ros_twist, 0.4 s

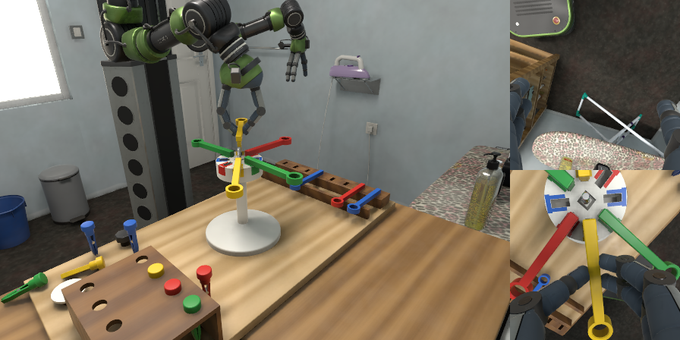R 370 -308 243, -3 -12 -99, -94 -35 7, 6, tips 0 -12 144, 12 11 146, -12 11 146. L 329 382 260, 0 0 -100, 17 99 0, 126, tips 0 75 145, 12 -74 147, -12 -74 147. Base. Camera 655 -944 449, -34 85 -41, 93 36 -3

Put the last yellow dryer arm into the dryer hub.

right_twist: {linear: {x: 0.000, y: 0.001, z: -0.018}, angular: {x: -0.09, y: -0.03, z: 0.02}}
right_gripper: {position: 0.000}
right_thumb: {thumb_x: 0.000, thumb_y: 0.000, thumb_z: 0.000}
right_index: {index_x: 0.000, index_y: 0.000, index_z: 0.000}
right_middle: {middle_x: 0.000, middle_y: 0.000, middle_z: 0.000}
left_twist: {linear: {x: 0.000, y: 0.000, z: 0.000}, angular: {x: 0.00, y: 0.00, z: 0.00}}
left_gripper: {position: 0.126}
left_thumb: {thumb_x: 0.000, thumb_y: 0.000, thumb_z: 0.000}
left_index: {index_x: 0.000, index_y: 0.000, index_z: 0.000}
left_middle: {middle_x: 0.000, middle_y: 0.000, middle_z: 0.000}
cmd_vel: {linear: {x: 0.000, y: 0.000}, angular: {z: 0.000}}
